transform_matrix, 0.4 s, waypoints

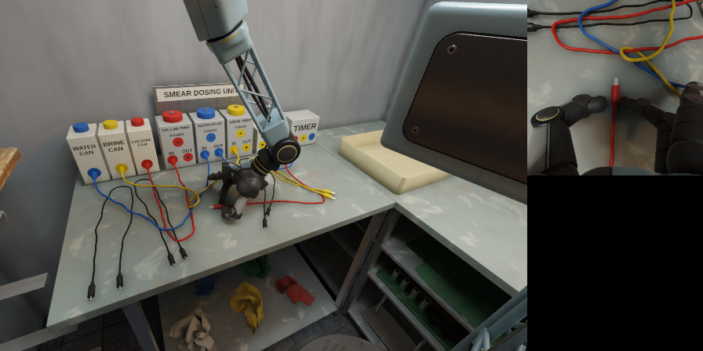R 616 71 808, 37 49 -79, 88 -45 13, 18, tips 0 -24 155, 30 117 164, 0 17 160, -30 124 158. Camera 119 391 1332, 59 -58 -56, -67 -74 7
matrix: 0.297 0.882 0.365 0.616 0.743 -0.454 0.492 0.071 0.600 0.126 -0.790 0.808; gripper: 0.018; thumb: 0.000 -0.024 0.155; index: 0.030 0.117 0.164; middle: 0.000 0.017 0.160; ring: -0.030 0.124 0.158

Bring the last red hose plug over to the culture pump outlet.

matrix: 0.295 0.882 0.367 0.616 0.744 -0.453 0.491 0.071 0.599 0.129 -0.790 0.805; gripper: 0.007; thumb: 0.000 -0.019 0.158; index: 0.030 0.125 0.157; middle: 0.000 0.010 0.160; ring: -0.030 0.125 0.157
